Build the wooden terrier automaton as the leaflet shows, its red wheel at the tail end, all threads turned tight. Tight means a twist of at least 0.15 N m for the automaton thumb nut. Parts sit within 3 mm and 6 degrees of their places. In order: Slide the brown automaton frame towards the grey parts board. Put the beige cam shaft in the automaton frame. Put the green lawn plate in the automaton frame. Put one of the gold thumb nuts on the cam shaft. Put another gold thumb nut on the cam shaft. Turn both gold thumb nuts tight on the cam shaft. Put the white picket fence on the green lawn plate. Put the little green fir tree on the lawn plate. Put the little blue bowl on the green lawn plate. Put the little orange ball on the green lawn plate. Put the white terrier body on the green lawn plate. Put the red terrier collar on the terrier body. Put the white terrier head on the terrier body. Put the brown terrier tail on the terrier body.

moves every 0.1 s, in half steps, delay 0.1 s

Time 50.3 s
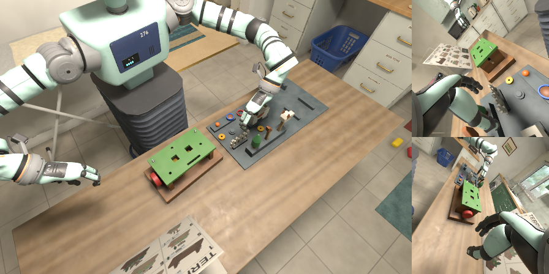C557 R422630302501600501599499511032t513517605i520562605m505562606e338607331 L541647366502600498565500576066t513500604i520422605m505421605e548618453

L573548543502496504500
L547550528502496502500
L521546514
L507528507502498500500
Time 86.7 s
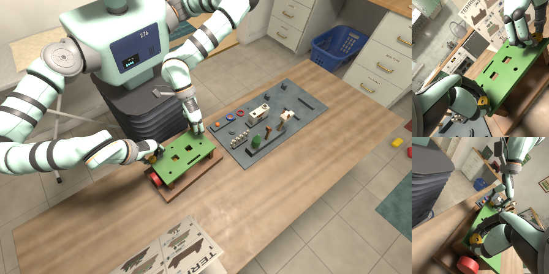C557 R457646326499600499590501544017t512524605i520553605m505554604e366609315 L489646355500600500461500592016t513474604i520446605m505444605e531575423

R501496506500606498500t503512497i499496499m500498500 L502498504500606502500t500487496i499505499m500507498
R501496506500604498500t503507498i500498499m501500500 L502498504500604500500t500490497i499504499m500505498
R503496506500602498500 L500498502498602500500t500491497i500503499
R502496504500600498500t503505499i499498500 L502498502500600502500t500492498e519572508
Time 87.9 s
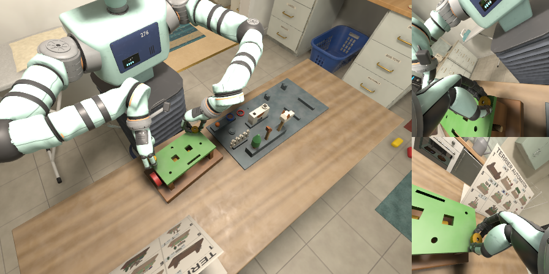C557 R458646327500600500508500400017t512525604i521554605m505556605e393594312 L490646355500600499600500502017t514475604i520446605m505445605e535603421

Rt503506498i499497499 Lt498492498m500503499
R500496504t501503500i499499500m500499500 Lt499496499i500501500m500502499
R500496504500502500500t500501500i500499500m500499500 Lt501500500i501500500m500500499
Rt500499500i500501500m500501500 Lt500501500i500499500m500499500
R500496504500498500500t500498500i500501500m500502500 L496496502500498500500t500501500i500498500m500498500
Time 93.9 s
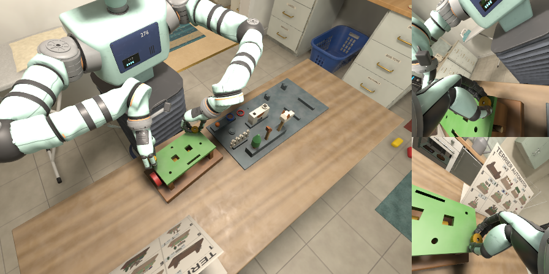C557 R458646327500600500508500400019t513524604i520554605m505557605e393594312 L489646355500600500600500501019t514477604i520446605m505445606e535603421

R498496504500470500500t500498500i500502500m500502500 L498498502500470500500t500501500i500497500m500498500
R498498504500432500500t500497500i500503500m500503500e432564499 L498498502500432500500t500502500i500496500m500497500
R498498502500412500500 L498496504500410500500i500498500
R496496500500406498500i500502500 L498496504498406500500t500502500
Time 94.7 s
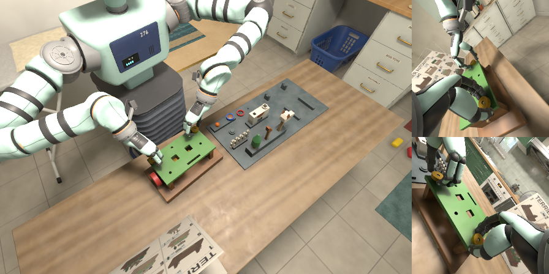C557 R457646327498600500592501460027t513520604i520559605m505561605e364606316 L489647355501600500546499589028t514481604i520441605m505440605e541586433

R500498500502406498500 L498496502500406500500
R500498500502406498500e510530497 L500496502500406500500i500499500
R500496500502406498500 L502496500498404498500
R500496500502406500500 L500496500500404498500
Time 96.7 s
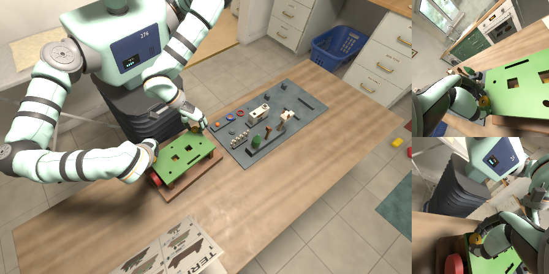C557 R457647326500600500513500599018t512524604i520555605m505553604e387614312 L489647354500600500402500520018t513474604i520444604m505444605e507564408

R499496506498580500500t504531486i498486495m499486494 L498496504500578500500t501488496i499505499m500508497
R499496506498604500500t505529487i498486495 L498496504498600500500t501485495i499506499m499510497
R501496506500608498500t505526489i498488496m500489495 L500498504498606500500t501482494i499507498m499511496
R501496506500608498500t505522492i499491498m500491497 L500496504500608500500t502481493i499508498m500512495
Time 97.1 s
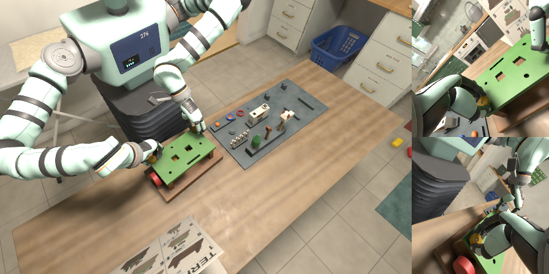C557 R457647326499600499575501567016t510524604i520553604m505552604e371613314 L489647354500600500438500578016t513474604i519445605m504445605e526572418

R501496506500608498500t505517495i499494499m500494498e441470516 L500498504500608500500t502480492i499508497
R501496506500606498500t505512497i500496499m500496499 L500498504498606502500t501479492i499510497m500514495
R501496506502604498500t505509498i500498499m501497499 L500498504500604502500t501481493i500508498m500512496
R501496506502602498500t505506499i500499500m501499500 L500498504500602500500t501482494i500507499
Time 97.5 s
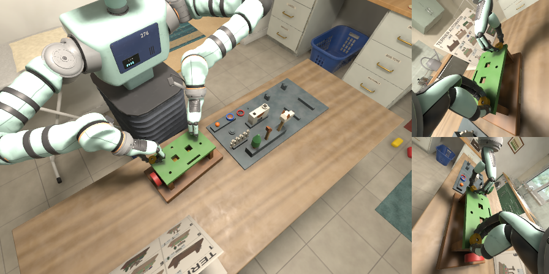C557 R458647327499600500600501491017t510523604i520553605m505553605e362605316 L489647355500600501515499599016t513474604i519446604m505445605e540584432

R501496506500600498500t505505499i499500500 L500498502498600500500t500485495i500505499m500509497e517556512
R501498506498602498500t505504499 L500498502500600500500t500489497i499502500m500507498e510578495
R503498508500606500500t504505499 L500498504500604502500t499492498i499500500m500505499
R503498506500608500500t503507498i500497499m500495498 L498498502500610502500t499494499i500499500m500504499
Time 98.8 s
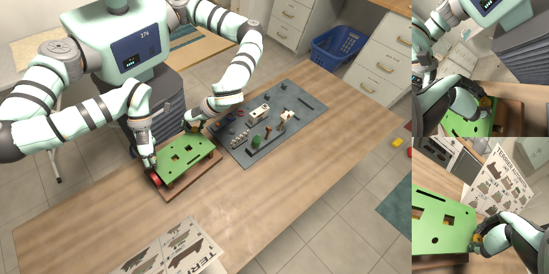C557 R458647327500600500508500400017t515525604i520553604m506555606e393594312 L489646355500600499600500502018t513477604i520446605m506446605e536604422

Rt500499500i499501500 Lt500502500i500496500m500498500
R500496504500480500500t500498500i500502500m500502499 L498498502500478500500t500502500i500496500m500497500
R500498504502436500500t500497500i500503500m500502499 L498498502500434498500t500503500i500496500m500496500
R498498504502404500500m500502499 L500498504500404498500t500503500e538470557
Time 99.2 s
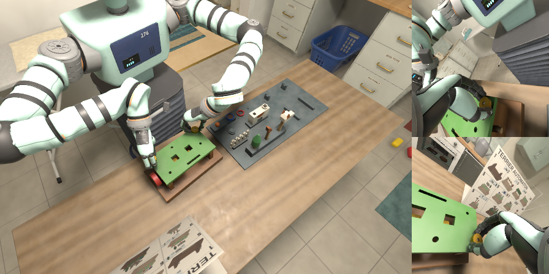C557 R458647327499600501522501402021t515523604i520555605m506558605e387600311 L489647355500600500599500516024t513480604i520442605m506443606e538603425

R496496504500394498500i500501500m500502500 L498496504498394500500t500502500m500497500
R496496502498392496500t499499500i500501500 L498496504498394500500
R498496500500396496500t499498500i500501500e420518524 L498496504498398502500
R500496500500400498500i500502500 L498498502498400502500
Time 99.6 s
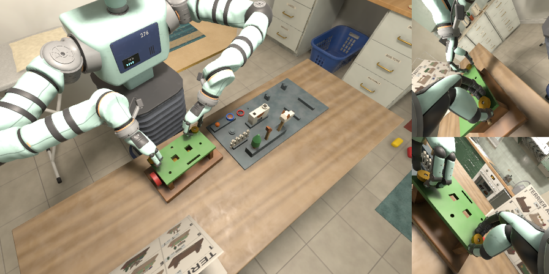C557 R457647327499600500585501448025t514521604i520558605m506560605e366607315 L489647355501600501557499582029t513482604i520440605m506440606e542589434

R500498500500398498500t499498500 L500498502498400500500
R500498498502398498500 L500496502498398500500
R500496500502396500500 L500496500498394500500
R500496502502394500500 L500496500500392498500
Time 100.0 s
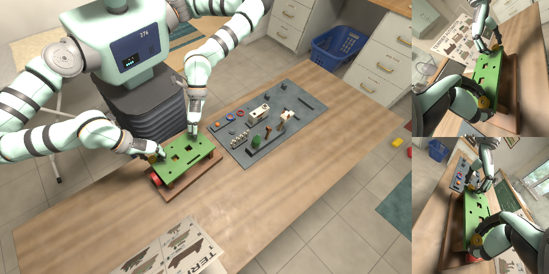C557 R457647327499600499597501523028t513519604i520559605m506560605e364610316 L489647355499600500483499599029t513482604i520440605m506439606e535579426

R500496502502392500500 L500496502500392498500t499500500
R500496502502392500500 L500496502500392498500
R500496504500390500500 L500496502502390496500
R500496504500402500500 L500494504502402496500
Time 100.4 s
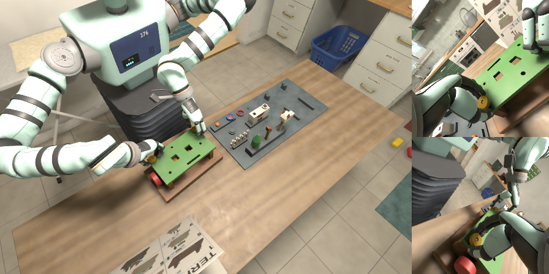C557 R457647326500600500548500588028t513519604i520559605m506560605e380615313 L489647354498600500416499554030t513482604i520440605m506439606e515567412

R502496504500444502500 L498494504500442498500
R503496506498482502500
hold
L500496504
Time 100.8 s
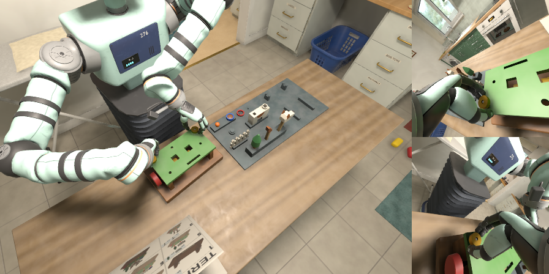C557 R458647327500600500514500599028t513519604i520559605m506560605e387614312 L489647354500600499402500520030t512482604i520440605m506439606e507564409

R498496502500500500500
Ri500502500 Lt500499500i500499501m500501500
R500498502t499504500i500497500m500495500 Lt500495500i500503501m500506500
R500498504500498500500 L500498504500498500500i500504500
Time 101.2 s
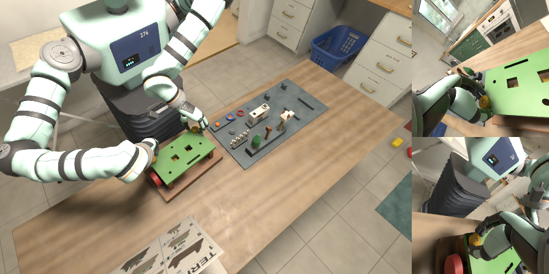C557 R457646327500600500514500599029t513519604i520560605m506560605e387614312 L489646354500600500402500520029t512481604i520439605m506440606e507564408

Ri500497501m500495500 Lt500495500i500506500
Rt500498500i500497500 Lt501495499i500503499m500503499
Rt500501500i500501500 L498496502t501487496i499506498m499507497
R498496504500502500500t501513497i500496499m500495498 L498496502500502500500t502483494i499508497m499509496
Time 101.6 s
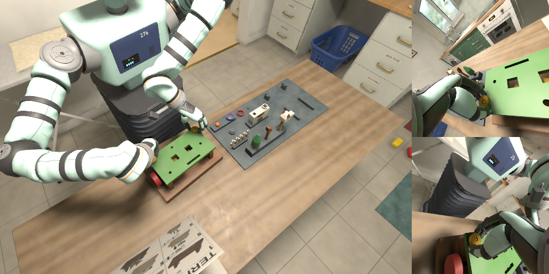C557 R457647327500600500513500599023t513520604i520556605m505555605e387614312 L489647354500600500402500519019t513476604i520444605m506444606e507564408

R498496504500530500500t503527490i499489496m499488494 L500496502500530500500t502485495
R498498504500574500500t505537482i498482494m499483491 L500496502500574500500t502485495i499509498m500510496
R498496504498602500500t505533484i498486495m499484492e423508514 L498496504498600500500t502483494
R501496506500608500500t505531486m499485494 L498496504498608500500t503481493i499510497m500511496
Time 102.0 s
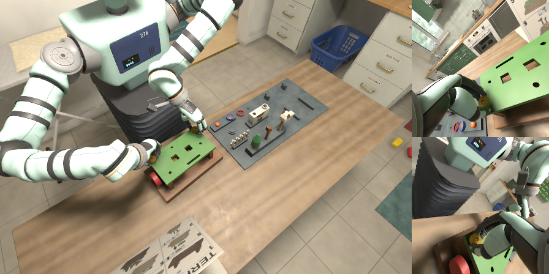C557 R457647326499600499558501582016t512524604i520553604m506553604e376615314 L489647354500600500422500562017t512475604i520445605m505445605e520569415

R501496506500608498500t504528488i498489496m499488495 L498496504498608500500t504480493i498511497
R499496506500608498500t504524491i499492498m500491497 L498496504500608500500t504481494i498510497
R499496506502608498500t503518494i499496499m500494498 L498496504500608500500t504483494i499508497m500509496
R501496506502604498500t503513496i499498499m500496498 L500498504500604502500t503485495i499506498m500507497
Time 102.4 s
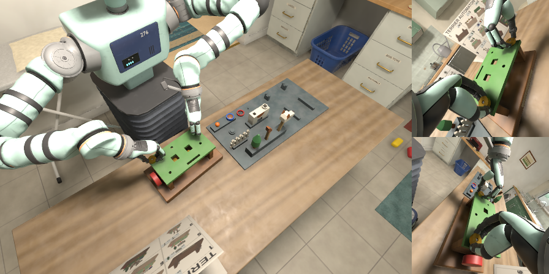C557 R457647327499600500599501512017t511524604i520553604m505553605e362608317 L489647355501600501494500600017t512475604i519446605m505446605e538582429

R501496506500602498500t503508498i499500500m500497499 L500498504500602502500t502490497i500504499m500505498
R501496506500600498500t504505499i500501500m501498499 L500496502498600500500t502491497m500504498
R503496506500602498500m500496499 L500496502498600500500t501490497
R503498506500606500500t504509498i499497499m500494498 L500496502500604500500t501488497i499505499
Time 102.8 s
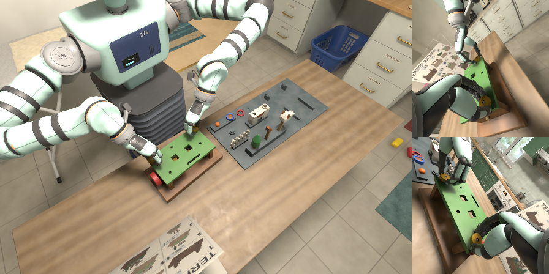C557 R457647327500600501579501439019t512523604i520555605m505555605e369605314 L489647355501600500565499576018t514476604i520445605m505446605e542592433

R503498506500608502500t504515496i499494499m500491497 L498496502500608502500t500485496i499507498m500506498
R503496506498608502500t504518494i499492498m500489496 L498496504500610502500
R502496504496590500500t504518494m500488495 L498496504500594500500t499485495i499508498
R502494504496548500500t504517495m499489496 L496496504500550500500t499486496i499507498
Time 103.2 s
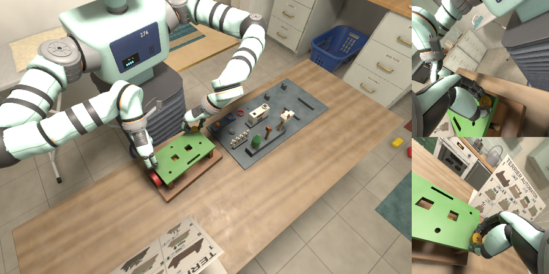C557 R457647327501600501514501401017t512525604i520554605m505554605e390597311 L489647355499600500600501508017t514475604i520445605m505446605e536603423

Rt504516495i499494498m499491496 Lt499488496m500505498
Rt504515496m499491497 Lt499489497i499506499m500504499
Rt503512496i499495498m500493497 L498496504500502498500t499490497i499505499
Rt503511497i499496499m501492497 Lm500503499
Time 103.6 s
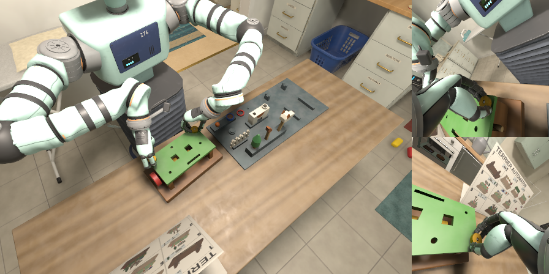C557 R457647327500600500508500400017t513525604i520554605m504554605e393595312 L489647355500600499600501501018t513476604i520445605m505446605e535603421

Rt503510497 Lt499492498i500504499
Rt502506498i499497499m500495498 Lt499495499i500502499m500502499
R503496506t500501500i500499500m499499500 Lt500499500i500501500m500501500
Rt499500500i500501500m499501500 Lt500501500i500499500m500499500
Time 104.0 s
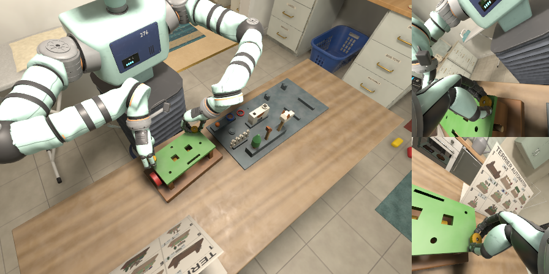C557 R457647327500600500508500400019t513524604i520555605m505555605e393595312 L489647355500600499600500501019t513477605i520445605m505446605e535603421

Rt500499500i500501500m500501500e502490500 Li500498500m500498500
R502496504500482500500t500498500i500502500m500502500 L500498504500482500500t500501500i500497500m500497500
R503498506500440500500t501497500i500502500m500502500 L500498504500440500500t500502500i500497500m500497500
R499498506502406500500m500502500 L498498504500406500500t500504500i500496500m500496500e538470555
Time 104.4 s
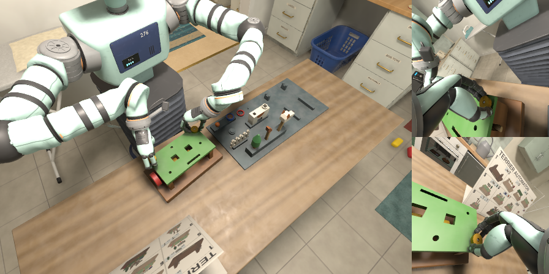C557 R458647327500600500528501404023t512522604i520557605m504558606e388598311 L489647355500600500597500522023t513479605i520442606m505443605e538602425

R494496503500394500500t500498500 L498496504500392498500t500503500m500496500
R496496500498392498500 L498496502500392500500
R498496500500396496500t500499500i500501500 L498496502498398502500m500499500
R500496500500400498500t500498500m501501499e437508518 L498496504498402500500
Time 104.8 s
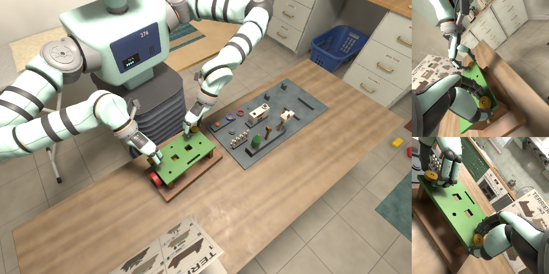C557 R457647327499600500589501454026t513520604i520558605m504559606e366604315 L489647355501600501551499586029t513482605i520440605m505440605e541587433

R500496500500398498500i500502500 L500496504498400500500
R500498500502398498500m501501500 L500496500498396500500
R500496500502396498500 L500496498498394500500
R500496500502392500500 L500496500498392498500
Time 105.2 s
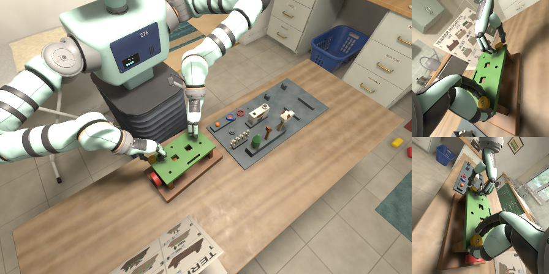C557 R457647327499600499595501531029t513519604i520560605m505560605e363607316 L488647355499600501475499597030t513482605i520440605m505440605e534576426

R500496502502390500500 L500496502500392496500
R500496502502392500500 L502496502500392496500
R500496504500392500500 L502494502500390498500
R502496504500398500500 L500494502500398498500
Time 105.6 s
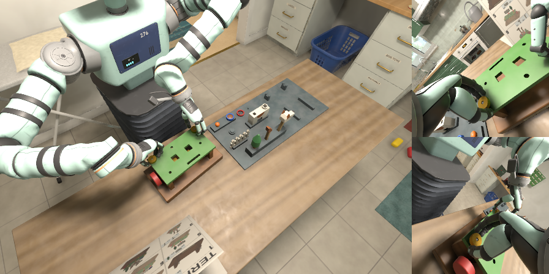C557 R457647327501600500541500591029t513519604i520560605m505560605e379613313 L489647354499600499411499546030t513482605i520440605m505440605e514565412

R502496504500436502500 L498494504500438496500
L500494504
L500496504502496500500
hold
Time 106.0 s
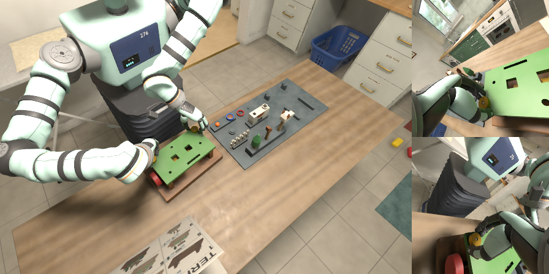C557 R457647327500600500514500599029t513519604i520560605m505560605e386613312 L489647355500600500402500520030t513482605i520440605m505440605e505563409

hold
R498496502500498500500t500502500i500498500m500497500 Lt500497500i500503500m500503500
Rt500504500i500496500m500495500 L498498504500498498500t500494500i500505500m500505500
Rm500495499 Li500505500m500505500
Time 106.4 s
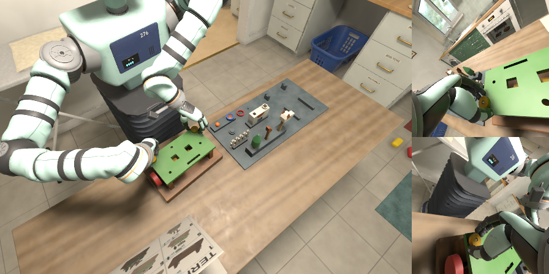C557 R457646327500600500513500599026t513520604i520558605m505558605e386612312 L489647355500600500402500520025t513479605i520442605m505442606e505563408

R500498504t500504500i500496500m500496499 L498496504498500500500t500495499i500502499m500502499
Ri500499500 Lt501486496i499507498m500507497
R498498504500508500500t502516495i499494498m500493497 L498498504500510500500t502479492i498510497m499511495
R498496504500548500500t503528489i498488496m499488495 L500498504500548500500t502477491i498512497m499513495
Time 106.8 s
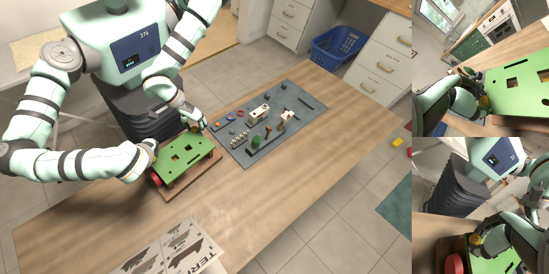C557 R457647327500600500516500599019t512522604i520555605m505554604e386613312 L488647355500600500403500523017t513474604i520445605m505443605e505563409

R499496506498588500500t504530487i498487495m499487494 L500496504500588500500t502478491m499513495
R499496508498606500500t504527489i498488496m499488495 L501496506500604500500t502477491i499511497m500513495
R501496506500608498500 L501496506500606502500t501479492i499510497
R501496506500608498500t505524491i499490497m500490496 L500496504500608502500t500482493i499508497m500511496
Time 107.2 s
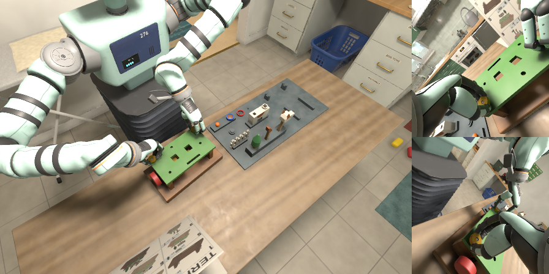C557 R457647327499600499579501561016t511524604i519553604m504552604e369610314 L488647355500600501443499582015t514473604i520446605m505444605e526571420

R501496506500608498500t505521493i499492498m500492498e449468515 L500498504498608500500t499486495i499506498m500508497
R501496506502606498500t504517494i499494498m500494498 L500498504498608500500t499489497i499504499m500507498
R501496508502604498500t504512497i499497499m500496499 L500498504500604502500t499492497i500503499m501505498
R501496508500600498500t504508498i500498500m500497499 L500498502500600502500t499493498i500502500e529544529
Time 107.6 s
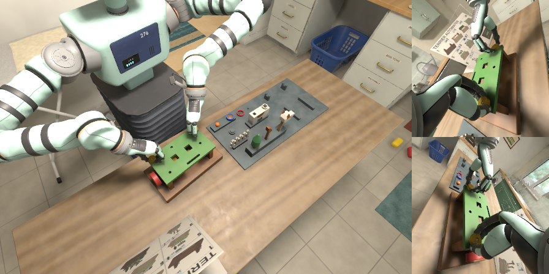C557 R457647327499600500599501484017t511524604i519553604m505553605e362603316 L488647355501600501522499598016t513474604i520446605m505444605e540582432

R503496506500596498500t504506499i500499500m501498499 L500496502498596502500t499494498e521572510
R503496506500598500500 L502496502500596502500t499491498m500505499
R503498506500604500500t504509498i499497499m500496498 L502498502500604502500t499489497i499503499
R505498506498608500500t504512497i499495499m500493498 L500498502500608502500
